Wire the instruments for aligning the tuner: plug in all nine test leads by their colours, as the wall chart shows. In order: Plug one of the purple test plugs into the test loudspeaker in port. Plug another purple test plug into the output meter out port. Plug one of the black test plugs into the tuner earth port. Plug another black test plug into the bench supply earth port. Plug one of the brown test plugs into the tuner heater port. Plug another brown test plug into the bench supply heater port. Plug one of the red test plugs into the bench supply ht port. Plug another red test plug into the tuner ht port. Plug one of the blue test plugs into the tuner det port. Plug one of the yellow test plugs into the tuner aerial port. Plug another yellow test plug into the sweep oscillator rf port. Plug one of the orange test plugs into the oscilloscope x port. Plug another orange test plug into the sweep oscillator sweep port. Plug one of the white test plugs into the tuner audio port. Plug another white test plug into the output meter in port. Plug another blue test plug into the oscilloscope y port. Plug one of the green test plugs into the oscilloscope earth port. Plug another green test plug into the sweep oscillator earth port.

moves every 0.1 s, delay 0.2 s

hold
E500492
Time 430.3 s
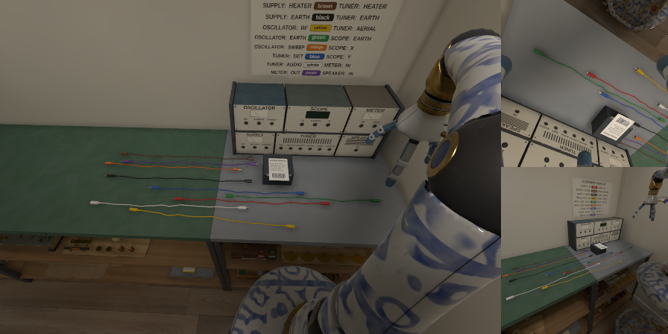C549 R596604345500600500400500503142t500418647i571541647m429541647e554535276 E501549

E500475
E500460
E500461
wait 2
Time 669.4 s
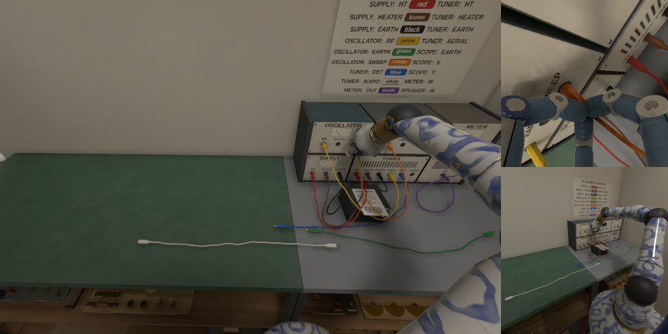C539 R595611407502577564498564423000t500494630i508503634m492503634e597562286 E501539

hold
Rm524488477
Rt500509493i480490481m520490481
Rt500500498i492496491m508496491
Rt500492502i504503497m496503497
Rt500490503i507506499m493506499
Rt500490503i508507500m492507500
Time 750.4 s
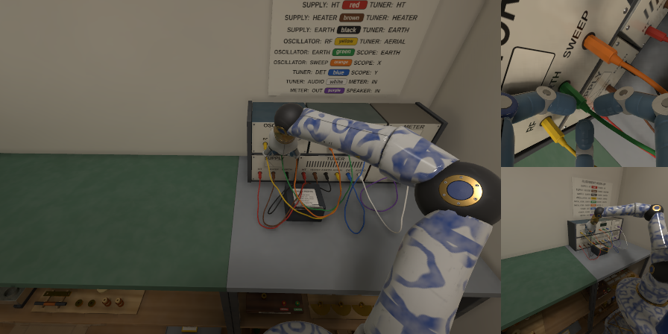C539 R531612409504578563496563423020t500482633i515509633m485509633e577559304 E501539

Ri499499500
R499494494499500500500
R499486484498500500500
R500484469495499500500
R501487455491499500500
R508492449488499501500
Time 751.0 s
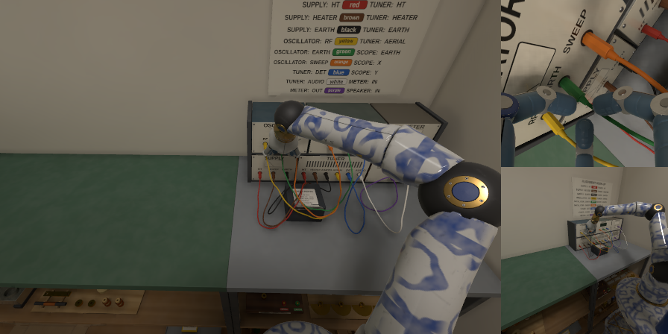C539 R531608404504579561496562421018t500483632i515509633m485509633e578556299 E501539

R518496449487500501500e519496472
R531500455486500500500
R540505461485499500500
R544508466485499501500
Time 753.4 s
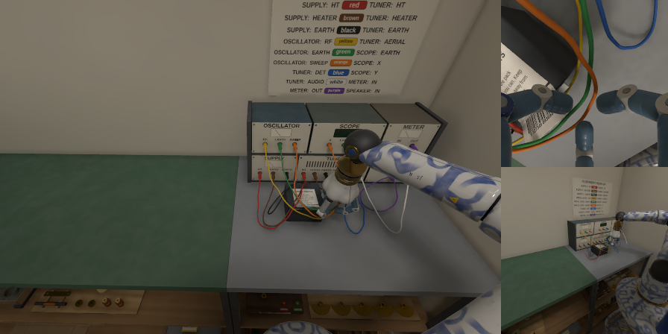C539 R564634360497599513519513403026t500479632i518510633m482510633e606570281 E501539

R500507500
hold
hold
Rt500502500i499499500m502499500
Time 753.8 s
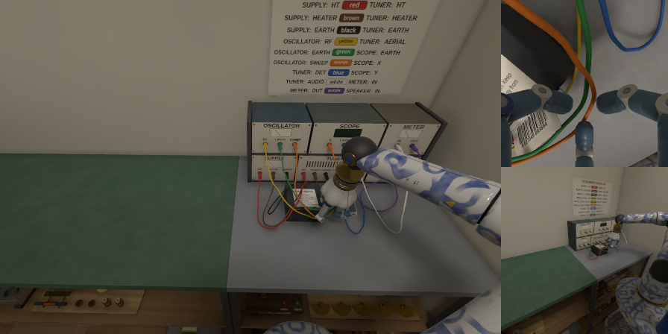C539 R564637360497599513519513403026t500479632i518511633m482510633e607571282 E501539

Rt500505500i496497500m505498500
Rt500505500
Rt500504500i495498500m505497500
Rt500504500i495498500m504497500
Ri495498500m504497500
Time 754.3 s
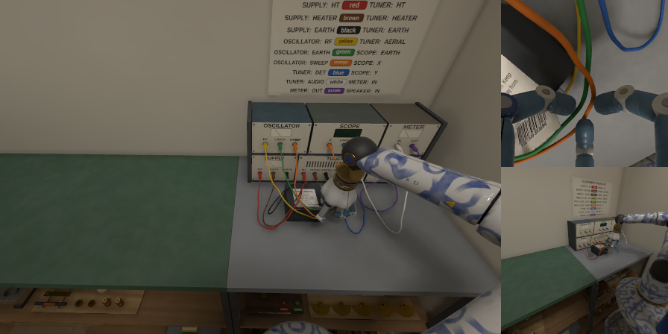C539 R564637360497599513519513403017t500484632i515508633m486509633e607571281 E501539

Rt500504500i496497500m505497500
Rt500504500i496497500m505497500
Rt500504500i495497500m505497500
Rt500505500i495497499m505497499
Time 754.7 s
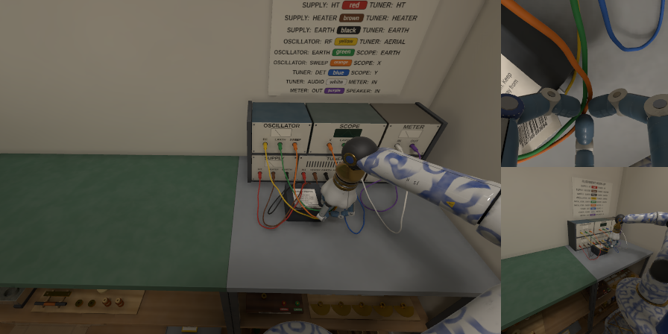C539 R564637360497599513519513403007t500488633i510506633m491505633e607571281 E501539

Rt500505500i494497499m506497499
Rt500504499i494497498m502499498
Rt500501498i493496498
Rt500505496i495497495m506496495
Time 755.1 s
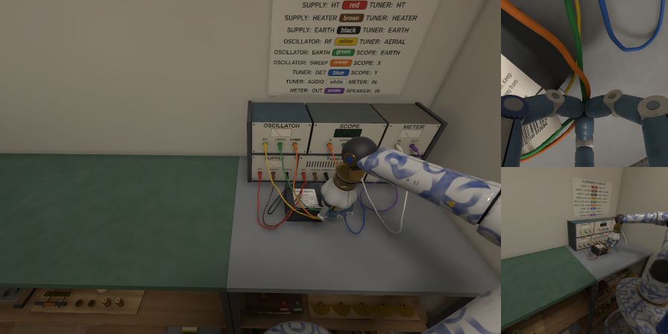C539 R564637360497599513519513403002t500490635i508505635m492505635e607571281 E501539

Rt500507495i493495493m509494493
Ri492496493
hold
Rm509495494
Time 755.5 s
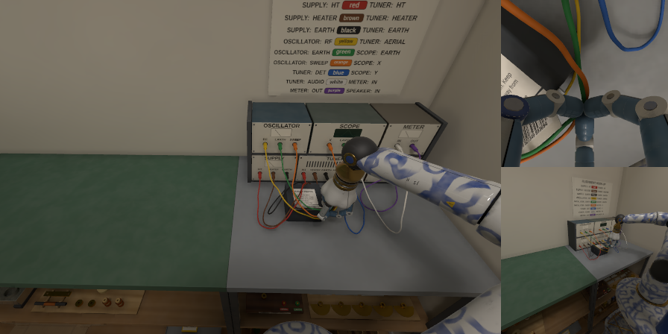C539 R564637360497599513519513403001t500491634i507504635m493504634e607571281 E501539

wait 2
R500494499
R500487498
R501484500
R501484503
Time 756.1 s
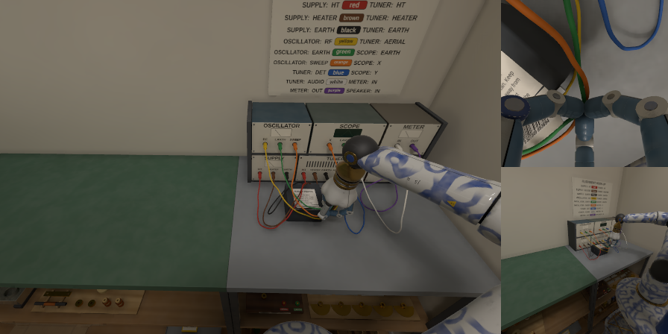C539 R564635359497599513519514403001t500491634i507504635m493504634e606570281 E501539

R500484506
R500486507
R500492505
hold
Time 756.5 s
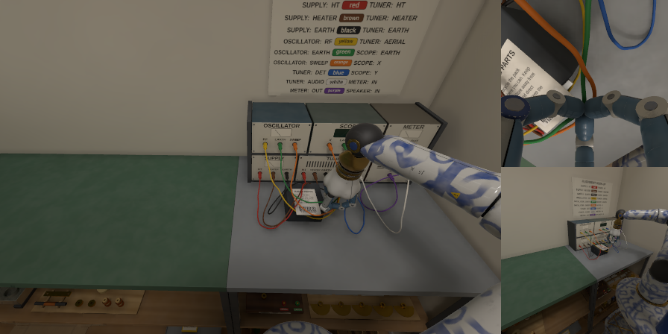C539 R564628361497599513519513403001t500491634i507504635m493504634e604568282 E501539

hold
R500506502
R500511504
R500514505
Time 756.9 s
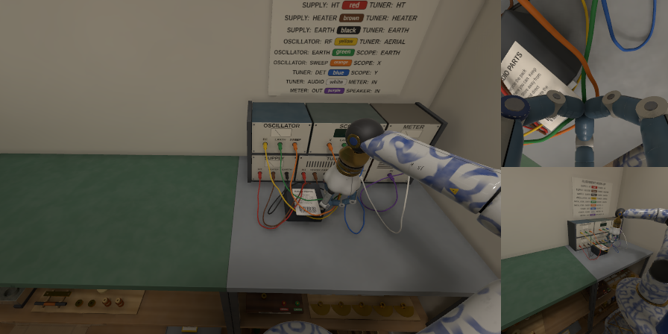C539 R564628362497599513519513403001t500491634i507504635m493504634e604568282 E501539

R500514504
R501513504
R500511503i493495494
R500507502t500502497i497498495m504498496
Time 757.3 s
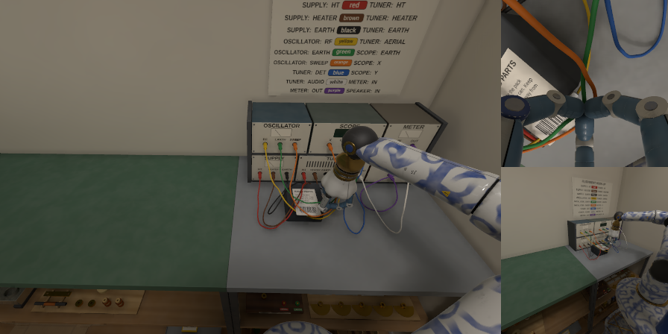C539 R564634364497599513519513403001t500491634i507504635m493504634e605570285 E501539

R500502501t500494498i506503497m495503498e502504502
Rt500488499i512506498m489506499
Rt500487500i513507500m488507500
Ri509505501
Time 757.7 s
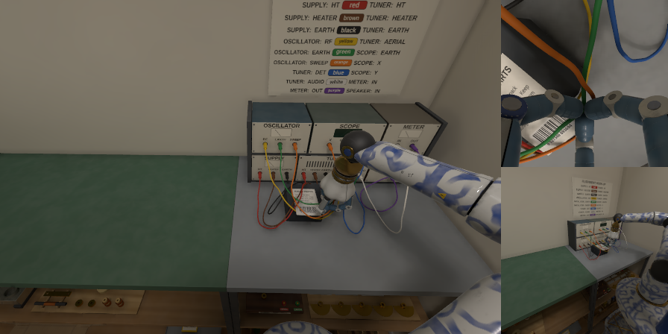C539 R564636364497599513519513403010t500486632i511506632m489506632e606571285 E501539

Rt500497500
Rm499501500
Rt500501500
R500499500
R500497500
R500490500
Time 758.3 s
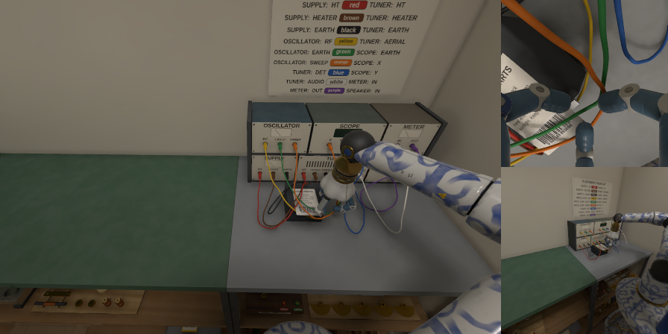C539 R564636364497599513519513403029t500478633i520511633m481511633e606571285 E501539

R500483500i499500500
R500479500
R500477500
R500479500
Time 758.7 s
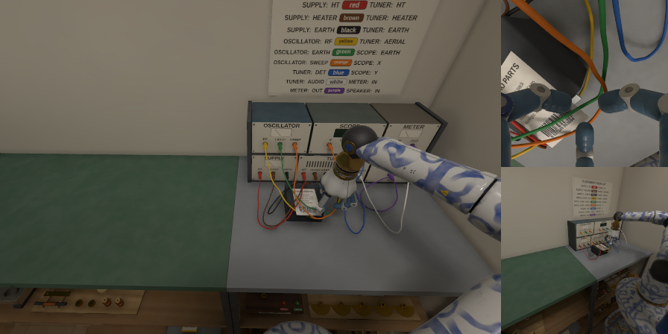C539 R564631364497599513519513403028t500478633i519511633m481511633e604569285 E501539

R500483500
R499490500
hold
hold
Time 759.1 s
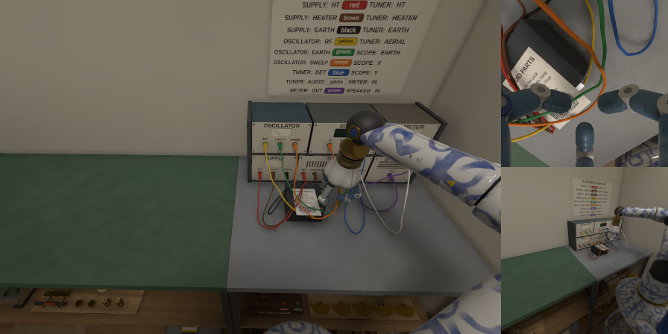C539 R564622364497599513519514403028t500478633i519511633m481511633e602567284 E501539

hold
hold
R500489490t500503500i498498500m502498500
R500478477501501500500t500501499i498499499m502499499
R502474461504503500500t500503498i496497497m504497497e506491458
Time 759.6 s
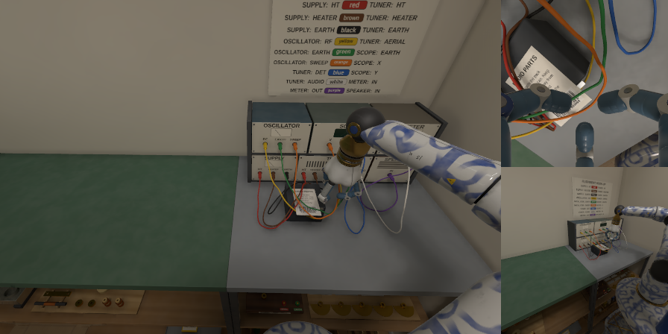C539 R564622364497599513519513403028t500478633i519511633m481511633e602566282 E501539

R506477449507505500500t500496500i503502500m497502500e511497441
R519489446512509501500t500491501i508505501m492505501e518510425
R530503451516512502500t500496502i504503502m496502502
R530510464515511502500t500494501i506504501m494503501
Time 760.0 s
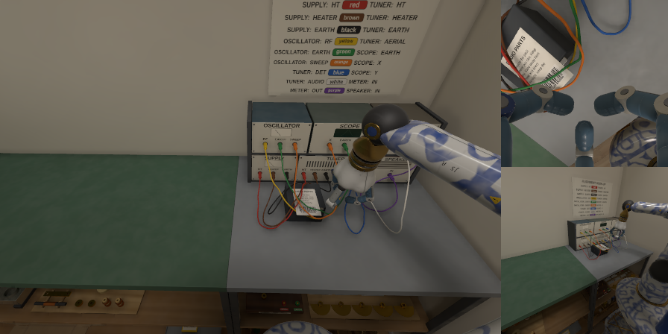C539 R566612347498597523513523403026t500478632i517510631m482510631e607565258 E501539

R523510477510509501500t500493501i507504501m493504501
R512506489505505501500
hold
hold
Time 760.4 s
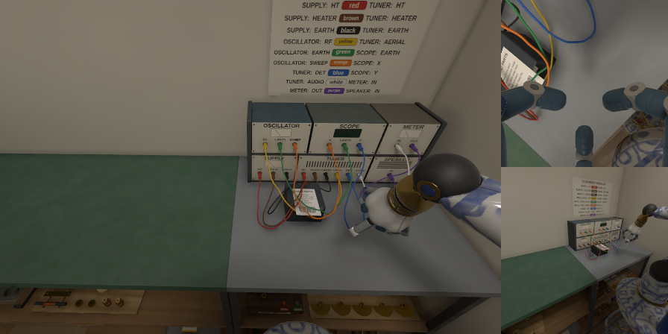C539 R577615333501591542498542409044t500469633i526515633m474515633e611575235 E501539

hold
hold
hold
hold
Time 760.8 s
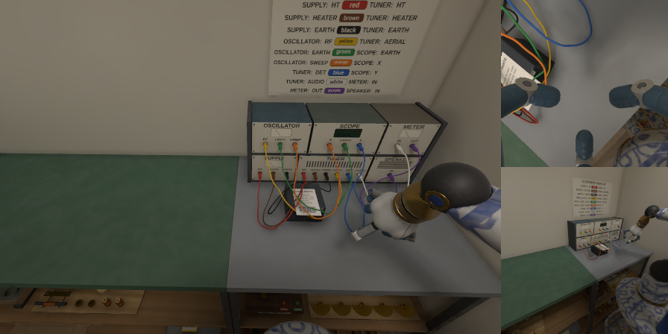C539 R578615333501591542498542409050t500467634i528517633m471517633e611575235 E501539

hold
hold
hold
hold
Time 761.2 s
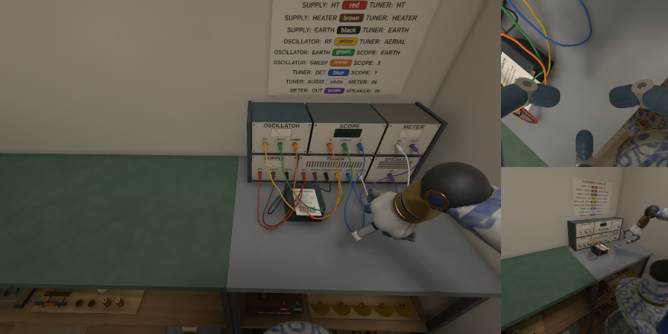C539 R578615333501591542498542409051t500467634i528517633m471517633e611575235 E501539

hold
hold
hold
hold
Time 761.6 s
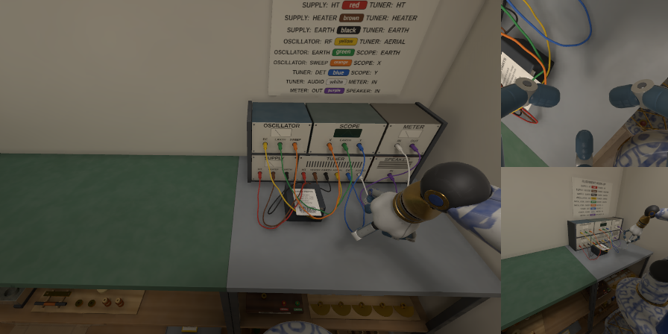C539 R578615333501591542498542409051t500467634i528517633m471517633e611575235 E501539

done
